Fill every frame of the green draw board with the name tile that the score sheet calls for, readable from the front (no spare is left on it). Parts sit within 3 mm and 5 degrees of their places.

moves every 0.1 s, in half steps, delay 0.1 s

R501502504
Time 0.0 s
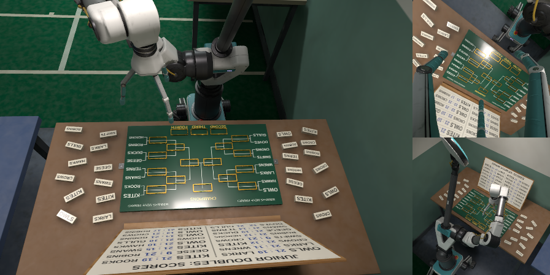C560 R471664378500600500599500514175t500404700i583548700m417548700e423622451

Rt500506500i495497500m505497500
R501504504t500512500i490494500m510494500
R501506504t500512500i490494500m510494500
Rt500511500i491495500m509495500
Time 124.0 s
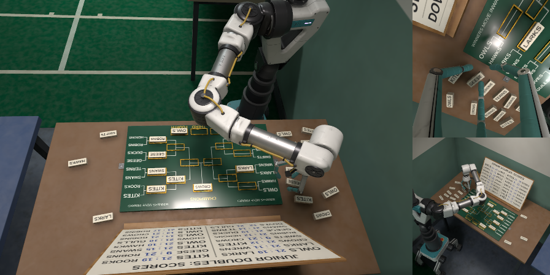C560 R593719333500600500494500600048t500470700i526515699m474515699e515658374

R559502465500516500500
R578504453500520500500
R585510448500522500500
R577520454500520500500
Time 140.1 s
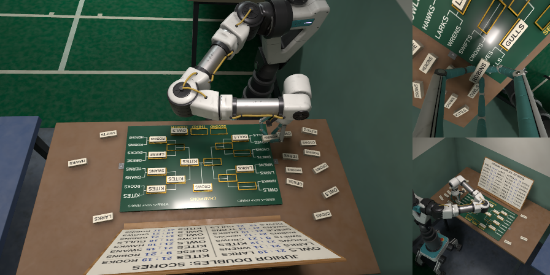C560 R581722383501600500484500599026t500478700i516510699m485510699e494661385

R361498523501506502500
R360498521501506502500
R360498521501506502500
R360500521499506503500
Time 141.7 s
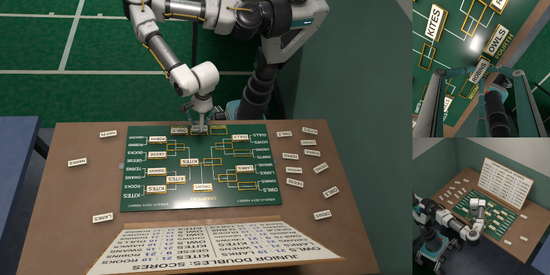C560 R511724393500600498494502600027t500478700i516510699m485510699e455635463

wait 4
R503500501
hold
hold
R503500501
hold
hold
R503506503499498503500
R503512503500496504500
R503514503500496504500
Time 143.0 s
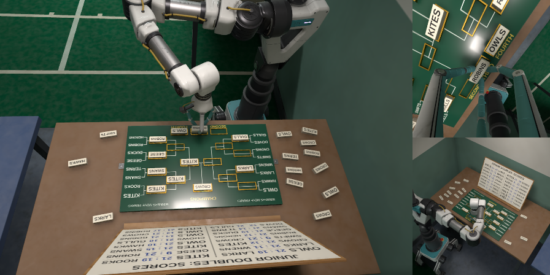C560 R511724393500600498494502600027t500478700i516510699m485510699e455635462

R503514503
R503512503
R503514503
R503514503
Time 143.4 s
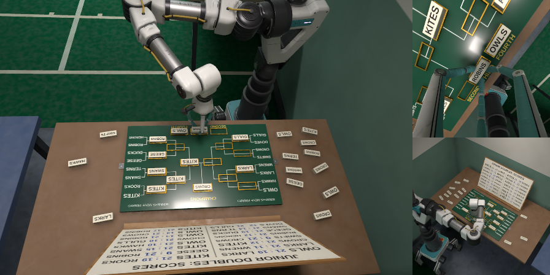C560 R511727393498600498492502600027t500478700i516510699m485510699e455636461

R503514503
R503510503
hold
hold
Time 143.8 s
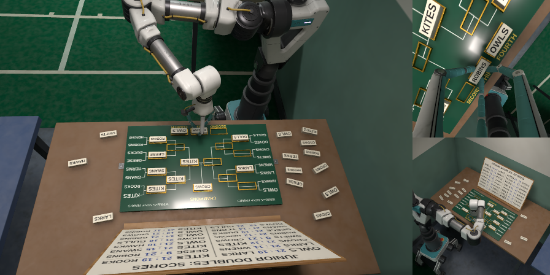C560 R511729393498600498493502600027t500478700i516510700m485509698e455636460

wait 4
Rt500506499i498496499m500497500
Rt500500501i500500501m500500501
Rt500499500i501500500m499500500
Rt500499500i502501500m498501500
Rt500498499i503501500m497501500
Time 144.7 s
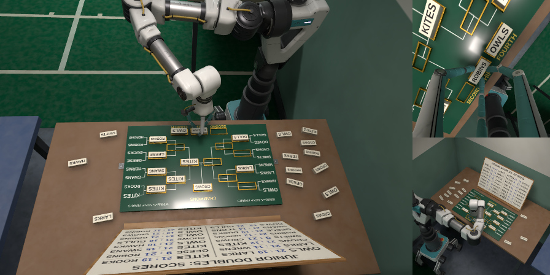C560 R511729393498600498493502600028t500476701i517510700m485510699e455636460

Rt500498499i503502500m496501500
Rt500493500i511506501m489505501
Rt500495500i512506501m487506502
Ri512506501m486506502
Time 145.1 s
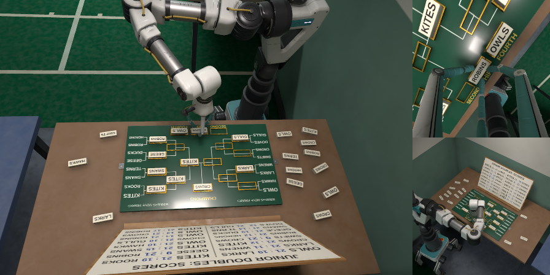C560 R511729393498600498493502600035t500472700i519512699m482511698e455636460

Ri503501500m494503501
Ri498499500m501500500
Rm503499500
Rm503498500
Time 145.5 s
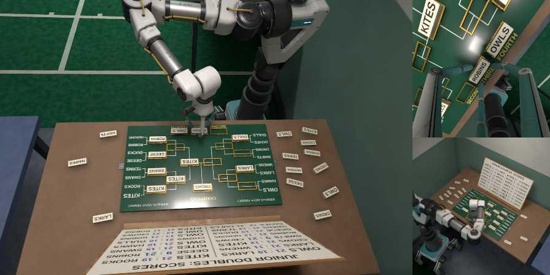C560 R511729393498600498492502600052t500469700i529517700m471517700e455636460

hold
hold
R503486501
R507472502
R529462502
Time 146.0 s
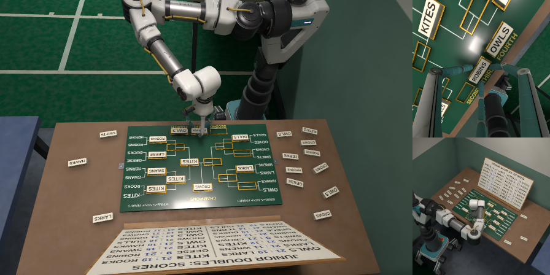C560 R511729393498600498492502600049t500469700i527516700m474515700e455636460

R555462503
R591474502500498500500
R615486503
R632496503502498499500
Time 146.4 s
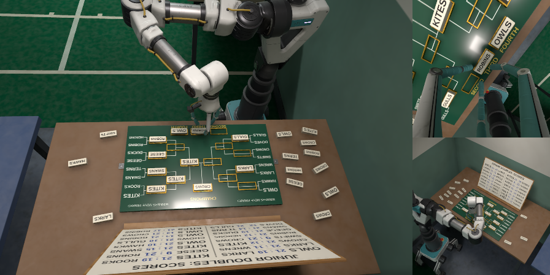C560 R518723393498600498492502600049t500469700i527516700m474515700e455638454

R638500503502498499500
R638500503
R639500505502498499500e564564343
R639500505501498497500e582554349
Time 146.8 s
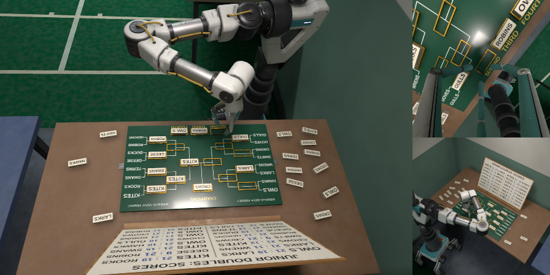C560 R540722393498600499491501600049t500469700i527516700m474515700e461648428

R639500505
R641500504
R641500504501498497500
R641500504
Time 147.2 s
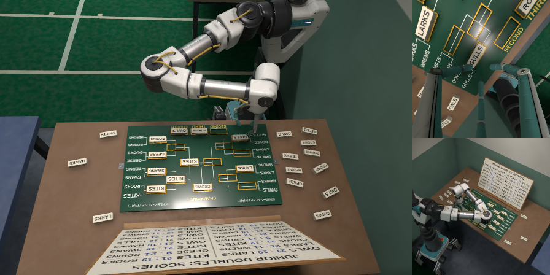C560 R563722393499600499490501600049t500469700i527516700m474515700e478658400

R639500505e626530405
R635500506501498497500e626520420
R629500507
R614502506
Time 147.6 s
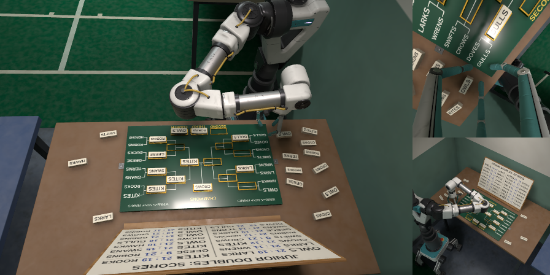C560 R586722393499600500489500599049t500469700i527516700m474515700e502664381

R594504505
R562510504
R534514504
R514514503
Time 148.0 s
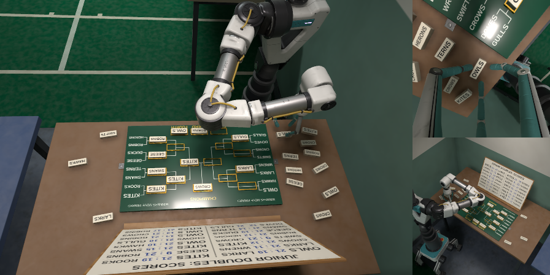C560 R603723393500600500489500599049t500469700i527516700m474515700e521666373

R505508502500498500500
hold
hold
hold
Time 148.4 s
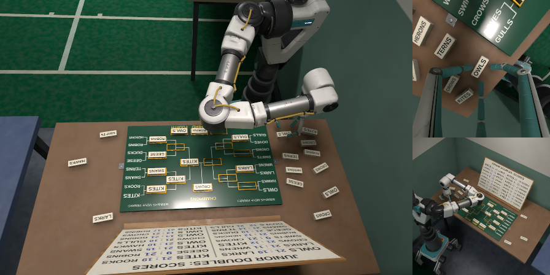C560 R604724393500600500488500599049t500469700i527516700m474515700e522667372

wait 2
R501514504499502498500
R499526503
R497536503
R499534503
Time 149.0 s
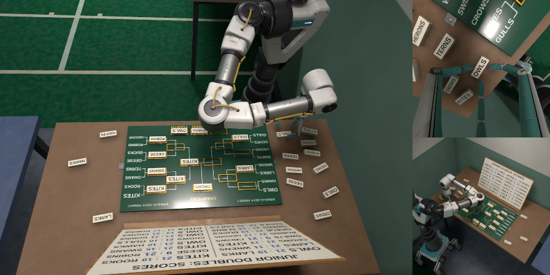C560 R604726393500600500489500599049t500469700i527516700m474515700e521668373

R501528504
R503520503
R503512503
hold
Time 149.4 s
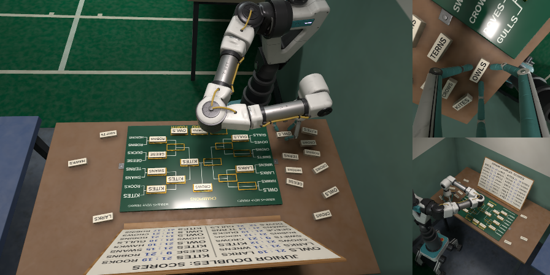C560 R604731393500600500489500599049t500469700i527516700m474515700e520671374

hold
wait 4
Rt500506500i495497500m506497500
Rt500512500i490494500m510494500
Rt500512500i489494500m511494500
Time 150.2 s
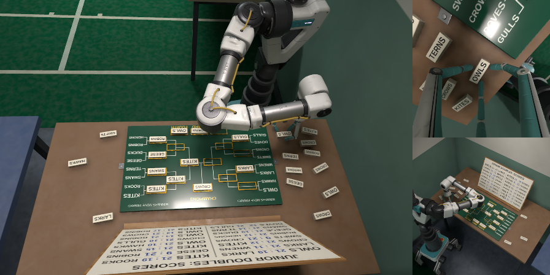C560 R604732393501600500489500599046t500471700i526515700m475514700e520671374

Ri494496500m505497500
Rt500503498i497497498m504497498
Rt500506496i495495496m506494496
R501494504t500506497i495495497
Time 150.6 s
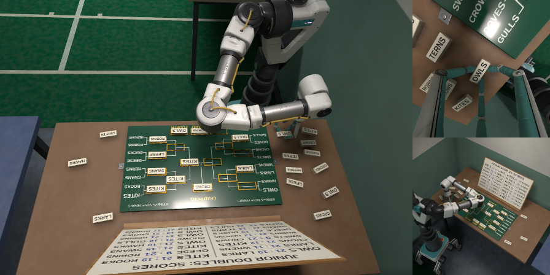C560 R604732393501600500489500599030t500478700i518512700m482511700e520671374

R501478504t500511498i494494499m507493498
R492462497t500510498i496494499m504494499
R478448483
R453450462500502500500t500509498i497493498m504492498
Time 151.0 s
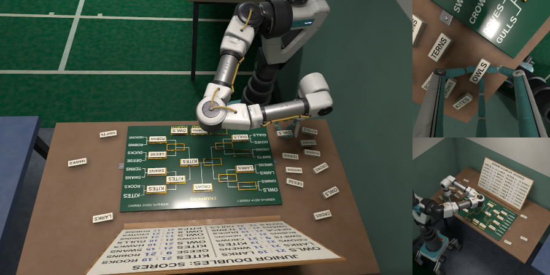C560 R604729393501600500489500599026t500478699i515511699m485510699e520670374

R426464440
R405482425
R394494418498502501500
R391498415498504501500i498493499m503492499
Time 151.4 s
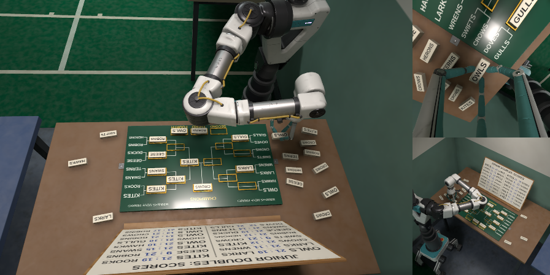C560 R593722384501600500490500599026t500478700i515510699m485510699e507664378

R391500415
R393500415
R393500415499502503500e417476568
R393500416497504503500
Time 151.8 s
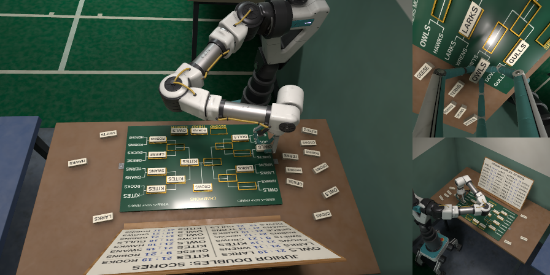C560 R575722370501600500491500600027t500477700i516510699m485509699e489661389

R393498416
R393500416
R396500418498502501500
R405500425
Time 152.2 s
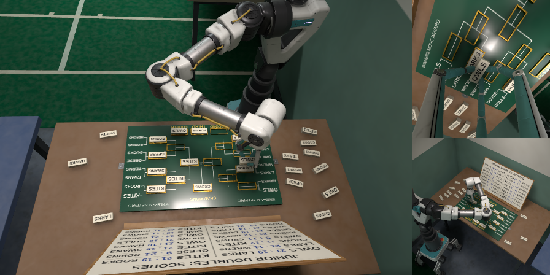C560 R556722355500600499493501600027t500477700i516510699m485509699e479657399

R418500437498502501500
R440504454498502501500
R464510473
R484512487
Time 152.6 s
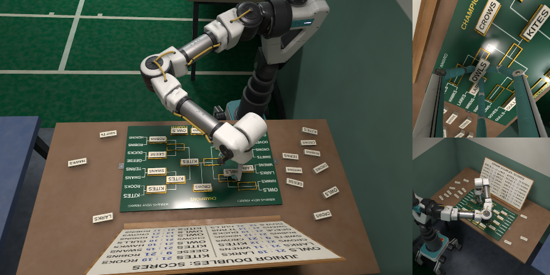C560 R541723343500600499494501600027t500477700i516510699m485509699e475656404

hold
R501504502
hold
hold
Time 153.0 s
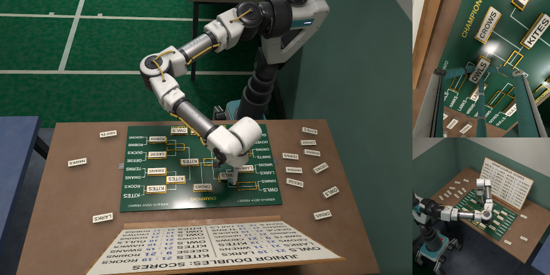C560 R539724341500600499494501600027t500477700i516510699m485509699e475656404

hold
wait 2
R503506503499500498500
R503514503501500497500
R503518503
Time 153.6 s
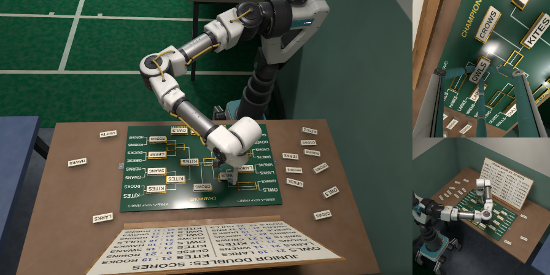C560 R539725341500600499494501600027t500477700i516510699m485509699e474656404

R503518501
R503514501
R503512501
R501508502
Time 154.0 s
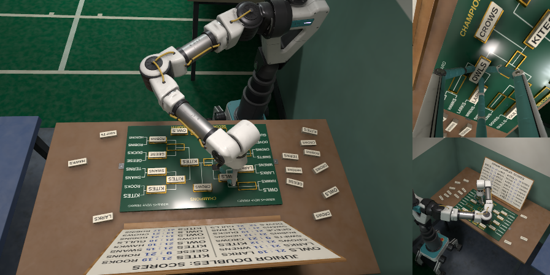C560 R539728341501600500494501600027t500477700i516510699m485509699e475657404

hold
R501502504
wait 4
Rt500506498i499497499m501496499
Rt500501500i500500501m500500501
Rt500499500i501501500m499501500
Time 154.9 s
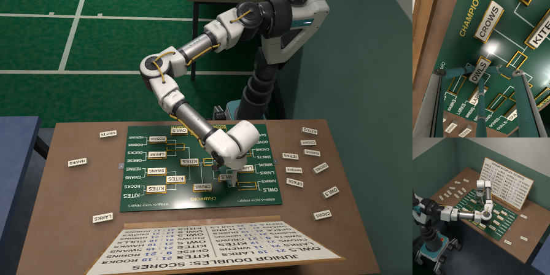C560 R539729341501600499494501600027t500477700i516509699m485509699e474657405

Rt500499500i502501500m498501500
Rt500498500i503501500m497501500
Rt500498500i504502500m496501500
Rt500492500i511506501m488506501
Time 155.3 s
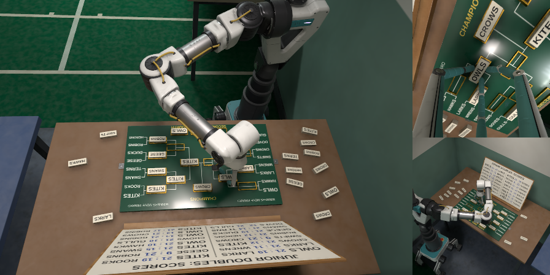C560 R539729341501600499494501600030t500474700i516510699m484510699e474657405

Rt500494500i512506501m487507501
Rt500498500i511506501m487507501
Ri502501500m497501499
Rm501499500
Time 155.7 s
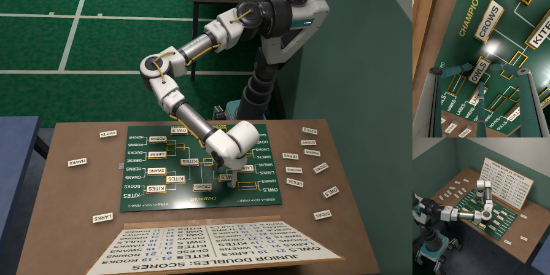C560 R539729341501600499494501600052t500468700i528516700m472517700e474657405

Ri497498500
Rm502499500
hold
hold
R503484503t500500499
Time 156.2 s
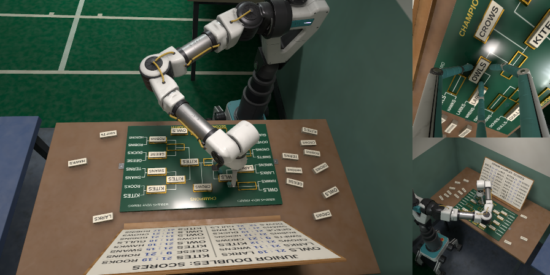C560 R539729341501600499494501600048t500469700i526515700m474515699e474657405

R508470503
R529460504
R560464505500498500500
R596476504500496500500e549506443
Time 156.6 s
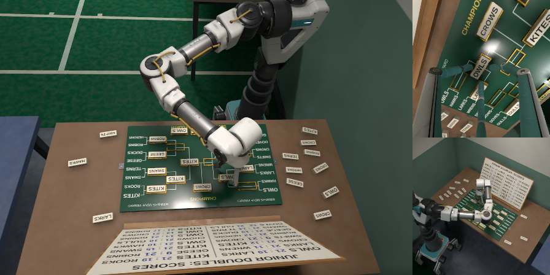C560 R541724342501600499494501600048t500469699i526515700m474515699e475657404

R622488501500494500500e568510427
R636496493500494500500
R639498483500494500500
R638500475500494500500
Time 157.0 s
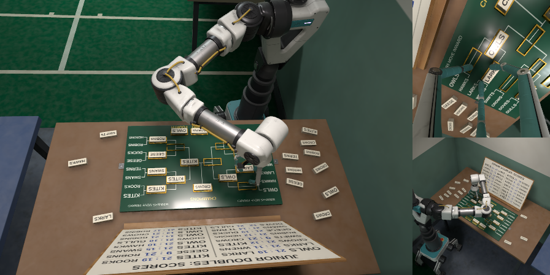C560 R561722341501600499491501600048t500469699i526515700m474515699e485658393

R637498467500494500500
R634498460500492500500
R632498452
R629500445498494501500
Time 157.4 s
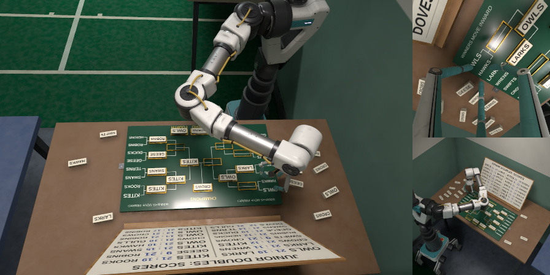C560 R584722334501600500487500599048t500469699i526515700m474515699e504660379

R627500439498494501500
R622500432498492501500
R619500429
R613498427497494499500
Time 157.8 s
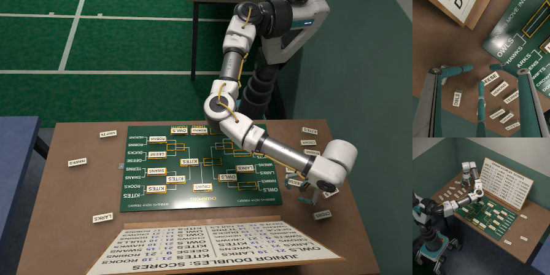C560 R604722323500600501483499599048t500469699i526515700m474515699e526660370

R607498427497494499500
R592500433497494499500
R575502444
R548510463
